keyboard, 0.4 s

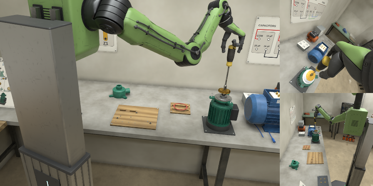R 446 348 1138, 0 100 0, 100 0 5, 39, tips 15 9 124, 15 82 126, 6 44 74, -10 40 66. Base. Camera 767, 1 46 89, 100 -2 0

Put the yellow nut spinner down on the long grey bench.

> s1 x9 thumb 0 4 0 index 0 -9 0 middle 1 0 0
